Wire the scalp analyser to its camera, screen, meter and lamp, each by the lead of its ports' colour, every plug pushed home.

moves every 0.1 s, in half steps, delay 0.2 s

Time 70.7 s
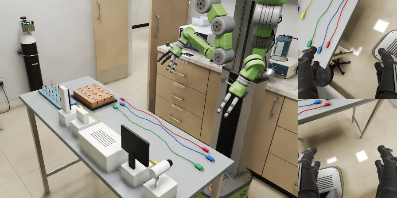C528 R531660675445581479463499593126t518426647i518574647m482574647r482426647e612625629 L595660533456589487533530590126t518574647i518426647m482426647r482574647e653633606

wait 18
R494498500501500502500 L495498498499500503500t500499500i500501500m500501500r500499500
R468490502501498513500t500506500i500494500m500494500r500506500 L468488489497502514500t500494500i500506500m500506500r500494500
R439478504499494526500t500512500i500489500m500489500r500511500 L436478480495506526500t500488500i500512500m500512500r500488500
R420470504500492532500t500511500i500489500m500489500r500511500 L416466473492508533500t500489500i500511500m500511500r500488500
R411464503501494536500t500509499i500490499m500490499r500510499 L408458469489506539500t500491500i500511500m500511500r500489500
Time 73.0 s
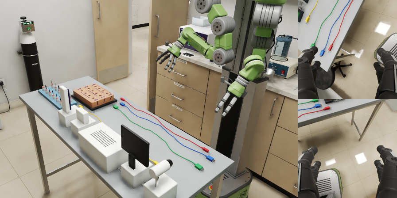C528 R522657676436573477460494592114t518435647i518565647m482565647r482435647e611626632 L586657530444582486531536588113t518565647i518435647m482435647r482565647e652634603

R410458501500496539500t500506500i500489500m500489500r500511500 L410450469488504541500t500494500i500511500m500511500r500489500
R412452500500496539500t500505500i500489500m500489500r500511500 L414444467489504543500t500495500i500511500m500511500r500489500
R415448501500496539500t500505500i500488500m500488500r500512500 L420438467489504543500t500495500i500511500m500511500r500489500
R418446500498498539500t500507500i500489498m500489498r500511498 L423432468488502541500t500493500i500511497m500511497r500489497
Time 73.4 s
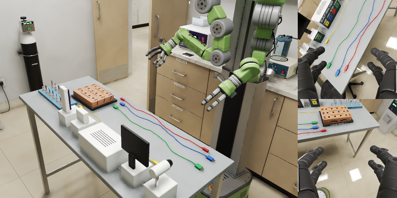C528 R505649676421557475460484590095t518443647i518554647m482554647r482446647e609631641 L568648523425564483523549584094t518557647i518447647m482447647r482553647e650637596

R419440497498500539500t500508500i500489493m500489493r500511493 L427428466488500541500t500492500i500511493m500511493r500489492
R419436497498502539500t500508500i500488487m500488487r500512487 L430424465489498543500t500491500i500512487m500512487r500488487
R422436498496504538500t500509497i500488486m500488486r500512486 L439420464488496546500t500491497i500512487m500512487r500489487
R426434499496504538500t500509493i500496493m500496493r500504493 L444416462488494546500t500491492i500504493m500504493r500496493
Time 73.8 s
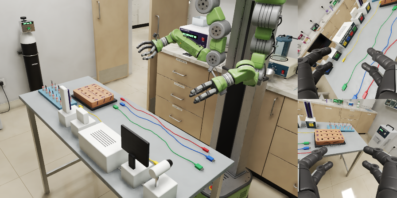C528 R487636675409533474465474590070t518452647i518538640m482538640r482462640e605635649 L552632516410538480507560580069t518547647i518462640m482462640r482537639e646638588

R429430500496506538500t500509490i500497496m500497496r500503496 L450414460490492545500t500492489i500503496m500503496r500497496
R431428499493508537500t500511487 L456410459492490544500t500489487
R433428498492510535500t500510495i500495498m500495498r500505498 L465408456492486544500t500486495i500510496m500510496r500490496
R435430500492514535500t500513498i500481492m500481492r500519492 L472408451492482544500t500502502i500501500m500501500r500499500
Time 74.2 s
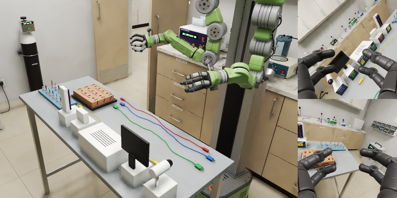C528 R470620675403506477476469592050t518465636i518531631m482531631r482469631e598637656 L540613507404506473483564575049t518534635i518469631m482469631r482531631e642639581

R436428501490518534500t500497501i500500499m500500499r500500499 L479410446494480545500t500503499i500499500m500499500
R439430503487520533500t500497497i500505502m500505502r500495502 L486412441499476546500t500501496
R441434504486522529500t500503497i500503504m500503504r500497504 L496416435500472545500t500494497i500509497m500509497r500491497
R443440503482524526500t500502497i500503501m500503501r500497501 L504424434502468544500t500486496i500521490m500521490r500479490
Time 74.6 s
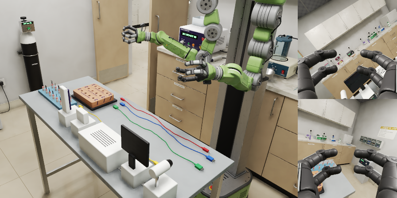C528 R456605675402481489494473596040t518470633i518526629m482526629r482474629e588639661 L535593495412475460453556568045t518532633i518471630m482471630r482529631e636639574

R456452502484522519500t500499499i500503500m500503500r500497500 L510444443505470535500t500501499i500499500m500499500r500501500
R470470499487518511500 L513464456508476525500t500504499i500490503m500490503r500510503
R478474498488516509500t500498500 L515472462507480523500i500486505m500486505r500514505
R480474497488516509500 L516472464507480523500
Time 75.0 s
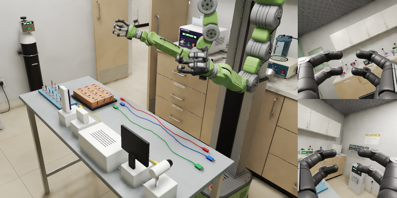C528 R445594676406467508514485598043t518470631i518530631m482530631r482470631e579635663 L536580481432456441426536557039t518529631i518474629m482474629r482526629e630637569

R476478494486520508500 L517476457511474523500
R468482489481524505500 L522482446517468526500
R466494483476528499500e451448485 L524494441524462527500e484472491
R466506475472530494500 L526510440532458526500
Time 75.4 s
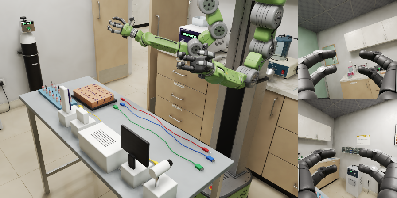C528 R440590675410464524527496596044t518470631i518530631m482530631r482470631e573620662 L540575472451451428413520546044t518530630i518470630m482470630r482530630e626628566

R475518463471530488500 L524530446539458523500
R484528455471528481500 L524544458542460520500
R497536443471524475500 L522554474545462517500
R506542433471522470500 L519564488547464511500
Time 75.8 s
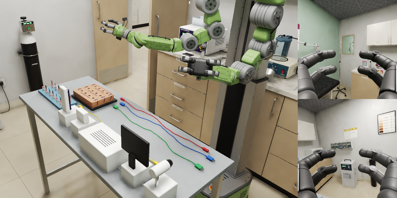C528 R434594668415478549547511587044t518470631i518530631m482530631r482470631e562612656 L546581460483467407402495520044t518530630i518470630m482470630r482530630e617622562

R515548423472520468500 L511570502550468508500
R523552416474516465500 L503576514550472508500
R530552413474512465500 L499572526550476506500
R537548413475508465500 L497568536547478505500
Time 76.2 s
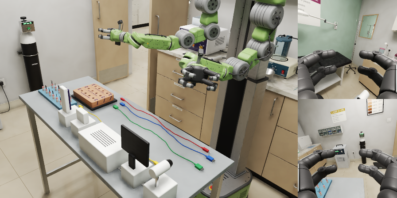C528 R437607649423512562564515576044t518470631i518530631m482530631r482470631e555605647 L549599460510505401401486490044t518530630i518470630m482470630r482530630e608616560

R544544414478506466500 L493564543545482504500
R548540415479504468500 L489558549545486504500
R553536415481502469500 L489552554542488503500
R555534416481500469500 L487548559540490504500
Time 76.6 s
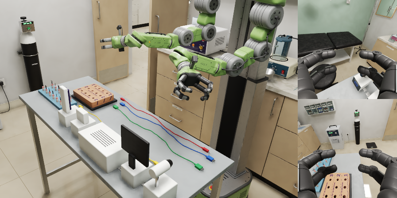C528 R445617632430537562569511572044t518470631i518530631m482530631r482470631e552600638 L547612468520533408404489476044t518530630i518470630m482470630r482530630e602611560

R558532417482500471500 L487546559537490502500
R560526418484498470500 L484542562537492502500
R560522423485498472500 L484536562536494503500
R557518431486498475500 L484528558531496503500
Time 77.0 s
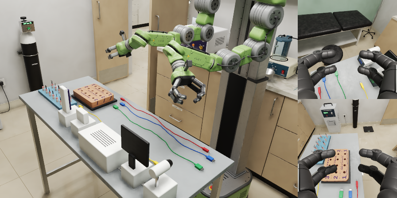C528 R457625613441558555570504571044t518470631i518530631m482530631r482470631e552595631 L544623481525557422406496467044t518530630i518470630m482470630r482530630e597606561

R542512453491498482500 L489516543522496502500
R521506481494498491500 L497508520
R506500498
L503498501
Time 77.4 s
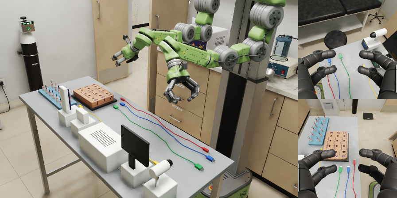C528 R466628602448569550569500572044t518470631i518530631m482530631r482470631e552592627 L541628491526569433407500464044t518530630i518470630m482470630r482530630e595603561

hold
hold
hold
R503498503 L504498500
hold
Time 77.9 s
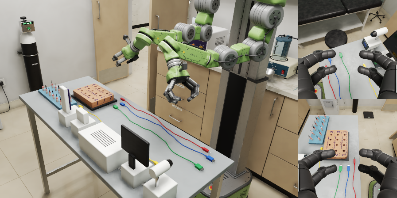C528 R466628602448569550569500572044t518470631i518530631m482530631r482470631e552592627 L541628491526569433407500464044t518530630i518470630m482470630r482530630e595603561

hold
hold
B502498501
B509491505
L501498502 B519482510
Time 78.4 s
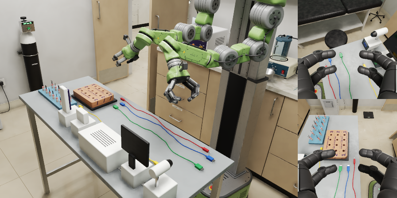C528 R466628603448569550569500572044t518470631i518530631m482530631r482470631e552592627 L541628490526569433407500464044t518530630i518470630m482470630r482530630e594603561

R493502505 B529472515
B537465519
B543460522
B545458523
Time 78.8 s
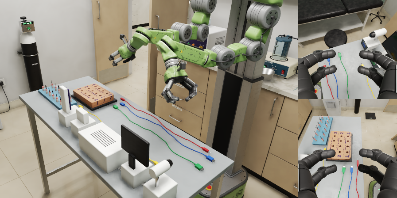C528 R456627599446569548567501575044t518470631i518530631m482530631r482470631e537592626 L535628489528569434408500461044t518530630i518470630m482470630r482530630e582603562

B545458523
B543460522
B538464520
B531470516
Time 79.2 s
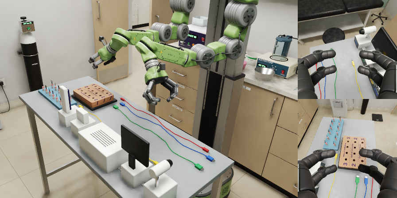C528 R430629592443570544561500579044t518470631i518530631m482530631r482470631e512592624 L516628488533569436411501455044t518530630i518470630m482470630r482530630e561603563

B522479512
B513488507
hold
hold
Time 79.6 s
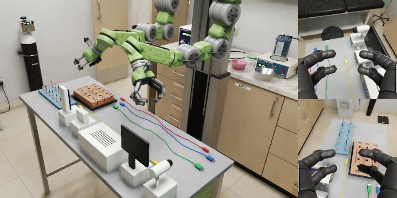C528 R415629586442570542558500582044t518470631i518530631m482530631r482470631e498592622 L506628486536569437413500451044t518530630i518470630m482470630r482530630e550603563

hold
hold
hold
hold
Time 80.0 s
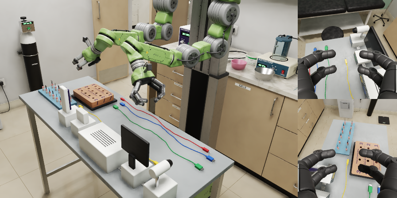C528 R417627585441569541558500582044t518470631i518530631m482530631r482470631e498592622 L509628485535569437413500451044t518530630i518470630m482470630r482530630e550603563

hold
hold
hold
hold
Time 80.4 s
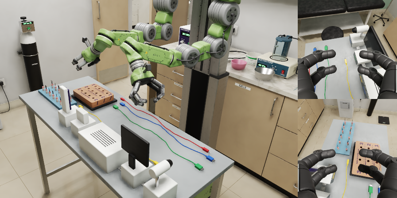C528 R415628585441569542558500582044t518470631i518530631m482530631r482470631e498592622 L507628485536569437413500451044t518530630i518470630m482470630r482530630e550603563

R505500502 L505500502
R501510502e496510495 L501510502e497510497
R498524501e496524495 L498524501e497524497
R498536501e497536497 L498536501e497536497
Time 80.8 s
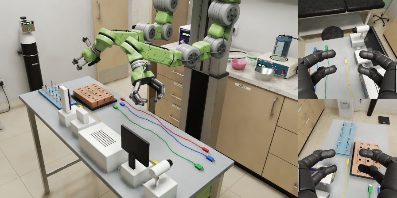C528 R416628585441569542558500582044t518470631i518530631m482530631r482470631e498593622 L508628485536569437413500451044t518530630i518470630m482470630r482530630e550604563

R501546502e499544498 L501546502e497542499
R503550503e499548498 L503550501e499546498
R503548503e499548496 L505548502e499546498
R503542501e497544497 L505542502e497544499
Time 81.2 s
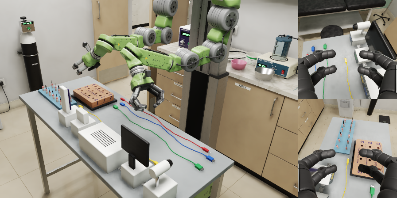C528 R416637585441569542558500582044t518470631i518530631m482530631r482470631e498602622 L507637485536569437413500451044t518530630i518470630m482470630r482530630e550613563

R503542501e497542497 L503542501e497544497
R503542501e497542497 L501544502e497544497
R501542502e497542497 L501540502e497542497
R501542502e497544497 L501540502e497542499
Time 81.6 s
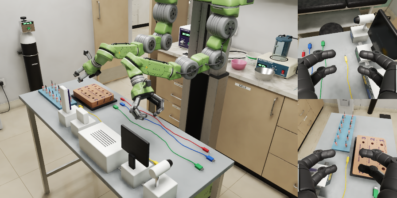C528 R416647585441569542558500582044t518470631i518530631m482530631r482470631e498611622 L507647485536569437413500451044t518530630i518470630m482470630r482530630e550623563

R503542501e497544497 L503542501e497542499
R503540501e497542497 L503542501e497542499
R503540501e497542497 L503540501e497542497
R501540504e497542497 L501538502e497542497
